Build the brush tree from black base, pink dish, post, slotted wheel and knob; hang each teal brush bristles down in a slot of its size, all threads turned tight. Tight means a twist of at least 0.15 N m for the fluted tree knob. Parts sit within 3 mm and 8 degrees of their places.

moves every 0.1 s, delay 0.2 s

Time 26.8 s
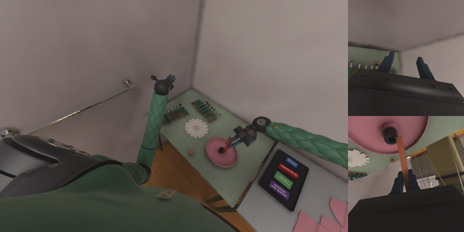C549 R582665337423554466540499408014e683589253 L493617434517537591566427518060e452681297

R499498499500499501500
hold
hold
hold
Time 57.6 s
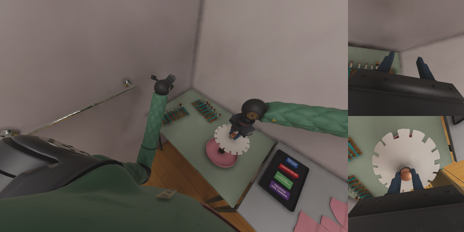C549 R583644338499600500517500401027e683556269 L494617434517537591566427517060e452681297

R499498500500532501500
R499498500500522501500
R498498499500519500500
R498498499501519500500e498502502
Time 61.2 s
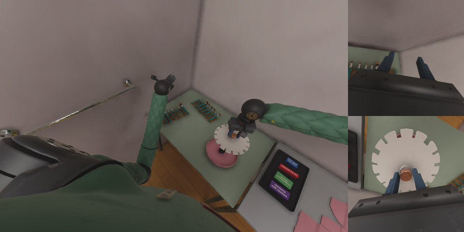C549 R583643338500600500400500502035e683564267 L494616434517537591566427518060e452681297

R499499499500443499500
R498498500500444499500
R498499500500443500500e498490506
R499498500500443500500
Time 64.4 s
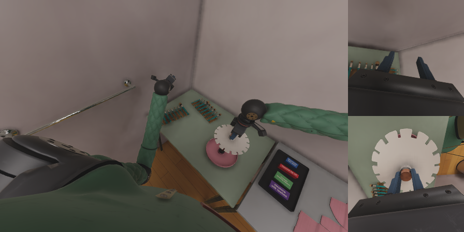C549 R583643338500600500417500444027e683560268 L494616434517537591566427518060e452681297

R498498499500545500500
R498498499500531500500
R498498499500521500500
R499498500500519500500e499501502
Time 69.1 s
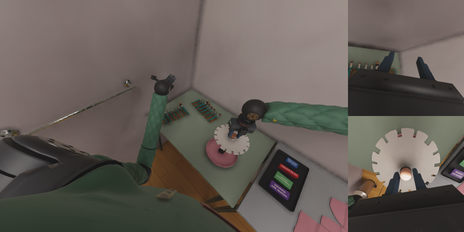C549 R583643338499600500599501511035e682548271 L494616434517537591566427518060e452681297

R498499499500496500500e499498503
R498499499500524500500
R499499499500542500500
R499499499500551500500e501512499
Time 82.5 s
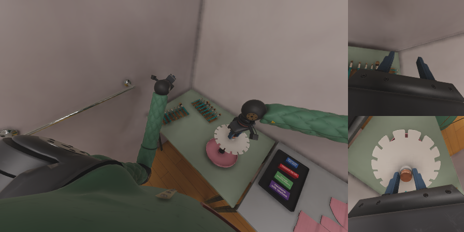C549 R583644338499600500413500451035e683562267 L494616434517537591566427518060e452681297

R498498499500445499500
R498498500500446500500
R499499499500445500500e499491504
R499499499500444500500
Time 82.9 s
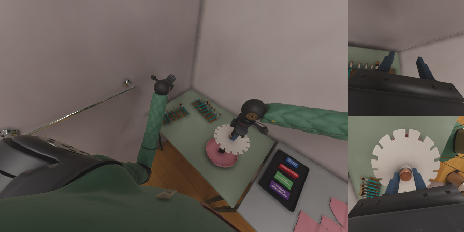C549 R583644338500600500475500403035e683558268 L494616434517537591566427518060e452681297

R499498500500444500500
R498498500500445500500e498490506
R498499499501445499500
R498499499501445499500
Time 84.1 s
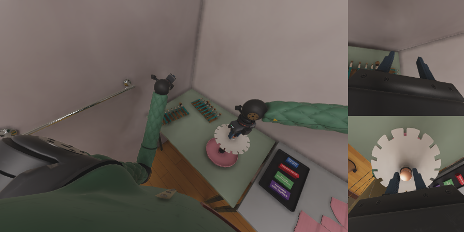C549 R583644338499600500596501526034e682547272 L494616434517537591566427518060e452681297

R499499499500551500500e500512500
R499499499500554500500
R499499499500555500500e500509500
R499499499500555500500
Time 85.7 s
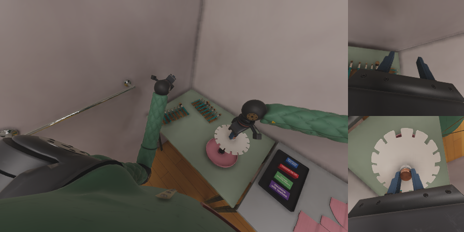C549 R583644338500600501404500473028e683563267 L494616434517537591566427518060e452681297

hold
hold
hold
R498498499500505500500
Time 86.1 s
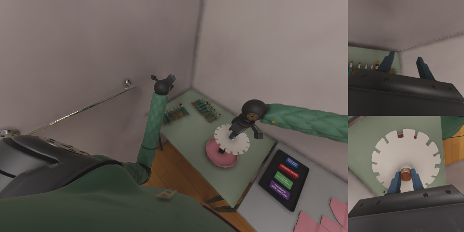C549 R583644338499600501416500446027e684562267 L494616434517537591566427518060e452681297

R498498499500511500500
R499498499500517500500e499503501
R499498500500521500500
R498498500500522500500
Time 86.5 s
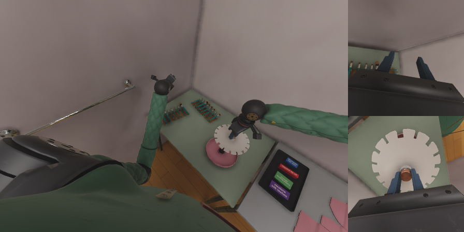C549 R583644338499600501409500459027e684563266 L494616434517537591566427518060e452681297

R498499499500523500500
R499499499500523500500e499504501
R499499499500523500500
R499499500500523500500
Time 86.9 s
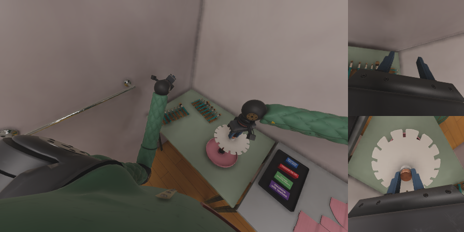C549 R583644338500600501400500495028e684565266 L494616434517537591566427518060e452681297

R499499500500522500500
R499499500500519500500e499502502
R499499499500515500500
R499499499500509500500
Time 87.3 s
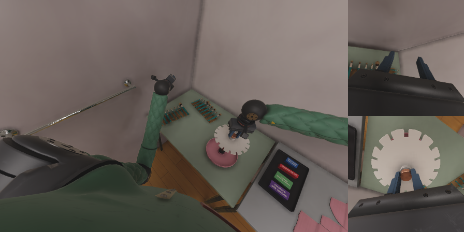C549 R583644338500600501402499522028e684566266 L494617434517537591566427518060e452681297

hold
hold
R499499499500501500516
hold
hold
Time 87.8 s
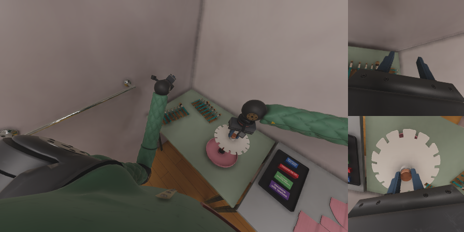C549 R583644338499600501404499529028e684566265 L494617434517537591566427518060e452681297

hold
R498496499 L498499498499500500460
R498486500 L493501494493501503460
R498477503500497500500 L488505488486502506460
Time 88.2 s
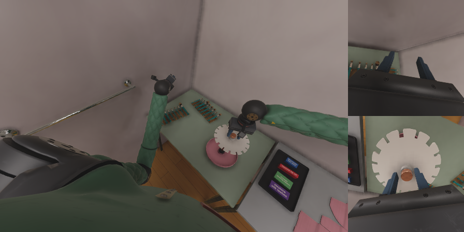C549 R583643338499600501405499530044e684566265 L493617434517539590566428519058e452681297

R497479516500487500500 L482516480477504509470
R495487531500476500500 L478530474470505511500
R494496541499469499500e486494534 L475546472467505512500
R495504544500466499500e484495535 L476558473467505511500
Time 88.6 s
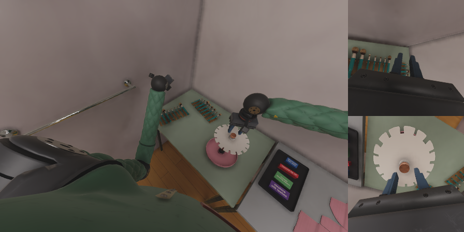C549 R582637345499600501401499512044e682563271 L487624427515565574575444534017e448679305

R495509545500465500500 L478564475469505510500
R495511543500466500477 L481565477473504508500e485501494
R496514543501465500500 L483567478476504507500
R496517543501465500500 L484567480479503506500e479502490
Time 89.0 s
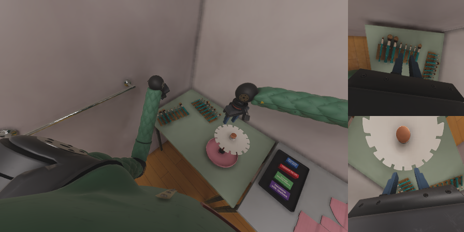C550 R580641366499600499410499456044e675562284 L478654414507594534585477548017e442679303

R495520543500466500500 L486564483481503504500e463498497
R495523544500466500500 L487563485482502503500e458495502
R495526544501466500500 L489550489486502503500e473496502
R496530545501465500500 L493537491490502502500e488498501
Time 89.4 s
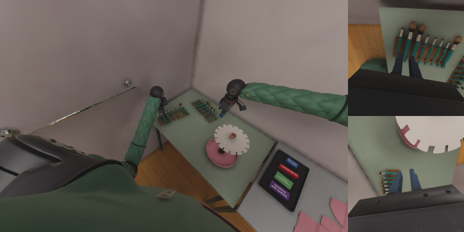C549 R579649383499600499438498422021e666565297 L473679408502600509587494548017e428679299

R497532544501465500500 L498518495e497499502
R497535543501465500500 L500505497499500500500
R497537542501465500500
R496540544502465500500
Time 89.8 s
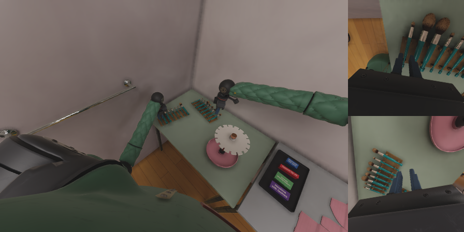C550 R577664402500600498484498401021e654571309 L472689406500600500588500547017e424679297

R496542543502466500500
R497543541501468500500
R498536531501474499500
R498524521501482499500
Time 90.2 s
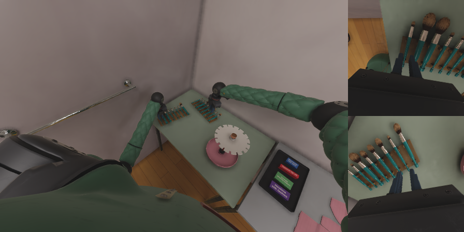C550 R576682421500600499534499406021e638581320 L472689406500600500588500547017e424679297

R500511510501490500500
R500503503
hold
hold
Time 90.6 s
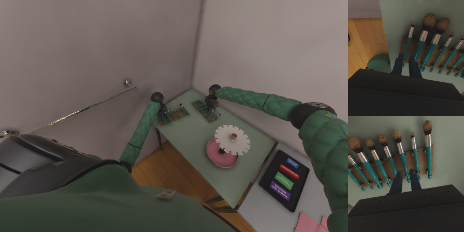C550 R575689427500600499550499413021e632585323 L472689405500600500588500547017e425679297

hold
hold
hold
R502498498 L501498499
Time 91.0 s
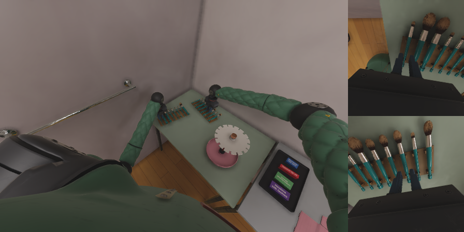C550 R575689427500600500550500413021e632586324 L472689406500600500588500547017e425679297

hold
L502498498
hold
hold
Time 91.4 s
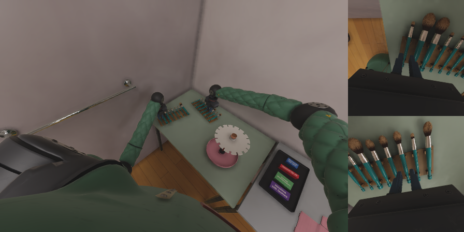C550 R575689427500600500550500413021e632585323 L472689405500600500588500547017e425679297

hold
R502503499
R503507500
R503510500
R502511500
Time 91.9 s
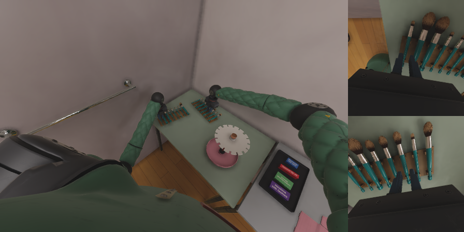C550 R576691427500600500550500413021e631587323 L472689406500600500588500547017e425679297

R501511500
R501509500 L500498499
R501507499
R501505498501499500488
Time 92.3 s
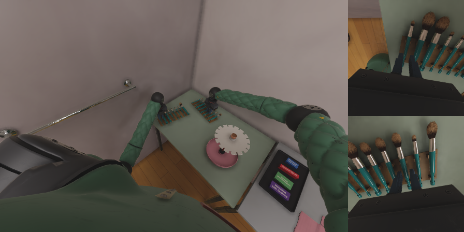C550 R577696428500600499550499413021e629590324 L472689405500600500588500547017e425679297

hold
hold
hold
R500496499
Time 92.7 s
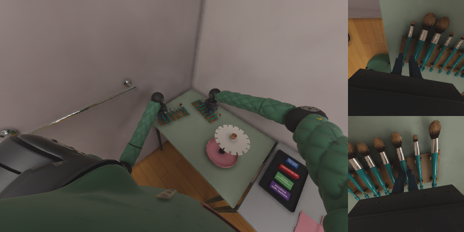C550 R577698428500600500550500414012e629590323 L472689406500600500588500547017e425679297

R500486499
R501474496499501502500
R504463482494503510500
R508458466489505520500
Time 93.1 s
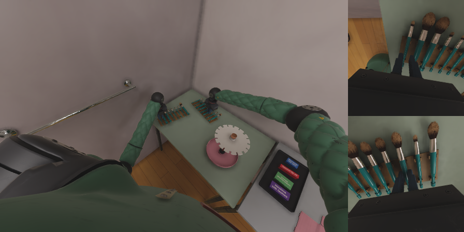C550 R577692427499600500550500413012e632588323 L472689405500600500588500547017e425679297

R511458455487506527500
R511462451486506530500
R511467451486506532500e532519461
R510470451486506532500
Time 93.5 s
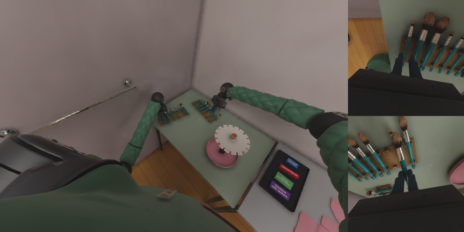C550 R581674409460590482542500409012e649588309 L472689406500600500588500547017e424679297

R510473450486506533500
R510476450487506534500
R511480451488507533500
R511484452489507533500
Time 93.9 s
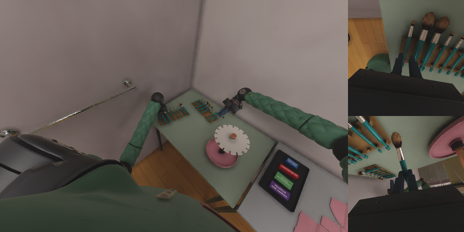C550 R585665391426562473534500406012e663598288 L472689406500600500588500547017e424679297

R511488452490506533500
R511491454491506532500e504534457
R508493463493505526500
R505496474496503519500
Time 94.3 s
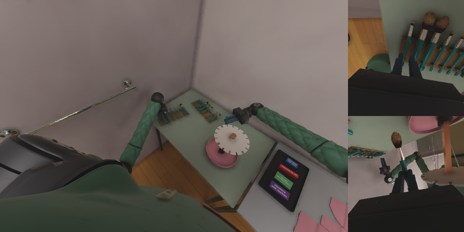C549 R590659370404514476524500403012e668612267 L472689406500600500588500547017e424679298

R502498486498502511500
R500499495
R499499498499500501500
hold
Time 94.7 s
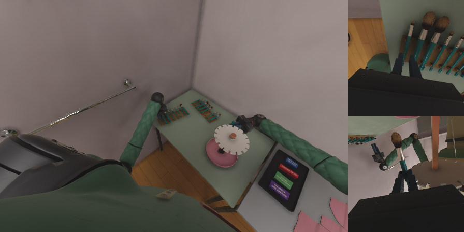C549 R591659365402501478522500402012e669617259 L472689406500600500588500547017e424679298

hold
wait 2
R498498500
R497498500
R497498500
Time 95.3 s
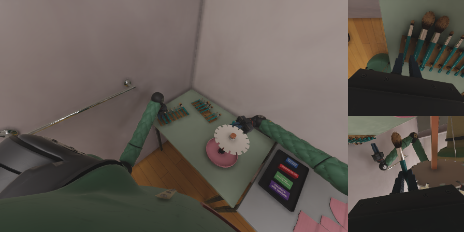C549 R591659365402500478522500402012e669617259 L472689406500600500588500547017e424679298

hold
hold
hold
R500499498 L498504500
R501499496 L496508501
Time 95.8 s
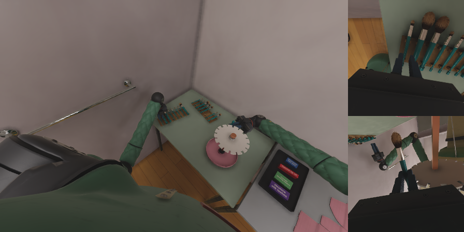C549 R591659365402500478522500402012e669617259 L472689406500600500588500547017e424679298

R501499495 L496511502
R500499495 L497512501
R499499495 L498513501
R498499494 L499511501
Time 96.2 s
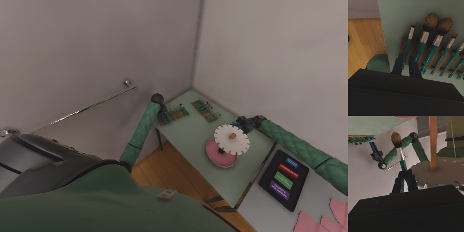C549 R592659363402500478522500402012e669617258 L471694407500600500588500547017e424679297

R496499491 L499507501
R495499489 L499504500
R495500490 L499502500
R495500492
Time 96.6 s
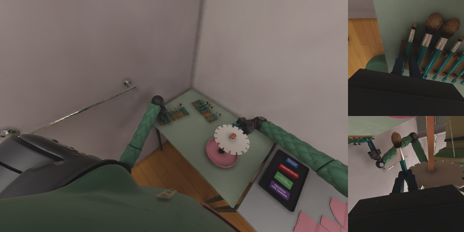C549 R591659360402500478522500402012e670617255 L471697407500600500588500547017e423680296

R495500496
R494499500
R495500501
R497501500500500500504 L499499499500500500490
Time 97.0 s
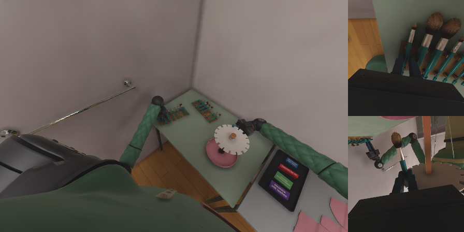C549 R589660358402500478522500402012e670618254 L471698408500600500588500547017e423680296

hold
R499499499
hold
R501499500 L499497500
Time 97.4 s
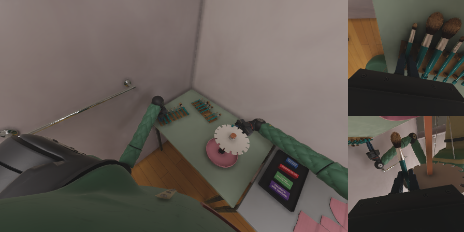C549 R589660359402500478522500402016e670618254 L471698407500600500588500547008e423680296

R510499504e498498509 L499486500
R520498510501500499500e498495514 L502475498500499500500
R521498522502500493500 L517469493499495499500e492492522
R516500532503500487500 L534468487498491499500e468481537
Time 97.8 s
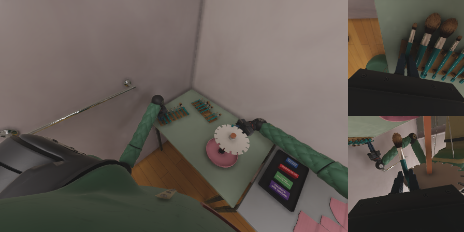C549 R594660361402500478522500402016e670617256 L471693407500600500588500548008e424679297

R504500535504500478500 L543470483497489498500e461474547
R492501535506499470500 L551472480495488496500e474474548
R485503533508499466500 L555476477493488494500e496480542
R485504533508499466505 L557476477491488492500e508484537
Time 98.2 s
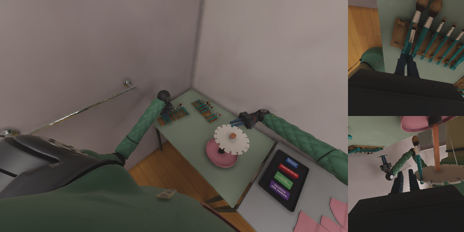C550 R595662377409536479523500403016e670607267 L492679400504600496578500562008e411670313

R484505536508498466500 L560476476489489490500e511485535
R483507539508498466500 L560478476488490488500e511484534
R481510544509497466500 L561480476486491485500e509484531
R479513546509496467500 L561481476484491482500e507484528
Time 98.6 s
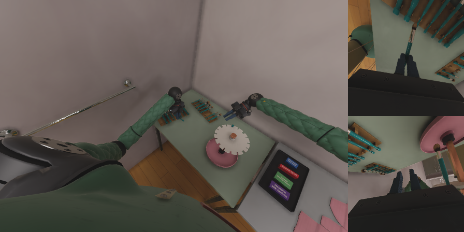C550 R588665393439578484525500403021e667593284 L518670390520596482568500574008e413664327

R477515550509495469500 L563482475482492478500e508489520
R476518553510493470500 L565483474481492475500e523505501
R476522553509492475500 L563486475480494474500e539522480
R477524551507492481500 L561487475480495472500
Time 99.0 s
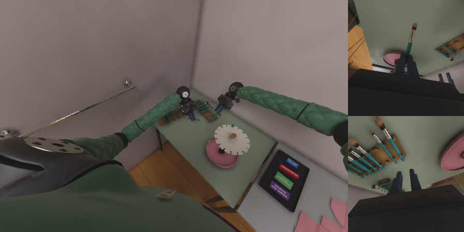C550 R580672412475596491533500405021e651582309 L542664381546582466560500580008e418661333

R477526551506491486500 L560489476479496471500
R478528548505491490500 L555492479480497471500
R480526540504492494500 L552493479481498471500
R486519528502493497500 L547494481482498472500
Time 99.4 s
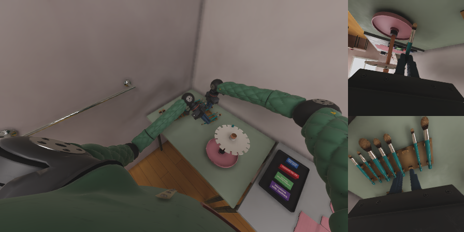C550 R569685436498600499546500411021e625584328 L570660371577538449555500583008e437673317

R493511514 L539495484485498476500
L527497489489499483500
L514497494494499491500
L506499496
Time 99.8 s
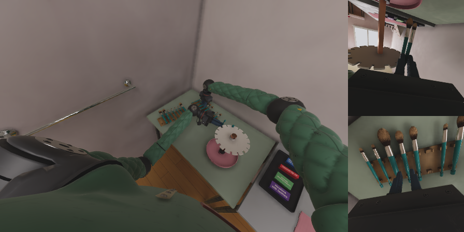C550 R566689442500600500550500413021e613587333 L583658366584504446554500584008e455679302

L501499499500500499500
hold
L499499500500500500500
hold
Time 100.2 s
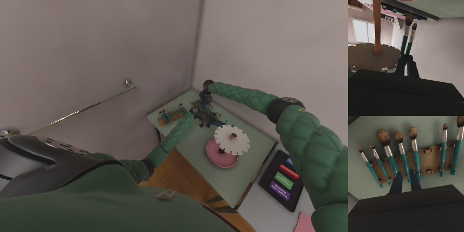C550 R566689442500600500550500413021e613588333 L585658365584500446554500584008e457680300

L500498498
hold
hold
R501498498
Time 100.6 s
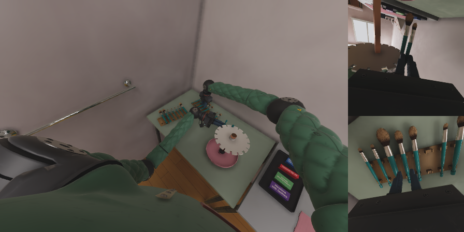C550 R566689442500600500550500413021e613588333 L585658365584500446554500584008e456680300

hold
hold
hold
R502502498 L499499493
R504506498 L498499487
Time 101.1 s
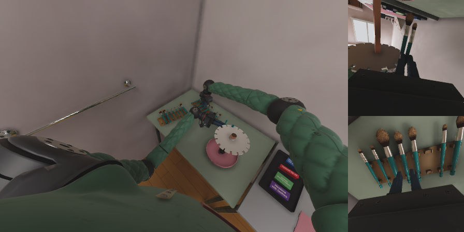C550 R566689442500600500550500413021e613588333 L585658365584500446554500584008e456680300

R503510498 L498500485
R502511499 L499500486
R501512500 L500500488
R501510500 L500500491
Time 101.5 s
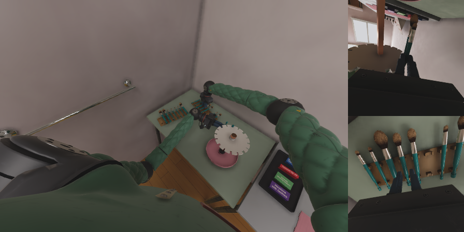C550 R567693442500600500550500413021e612590333 L584659361584500446554500584008e455681296

R501507499 L500500494
R501503499 L499500497
R500500499 L499500498
R499499499500500500488 L499501499500500500504
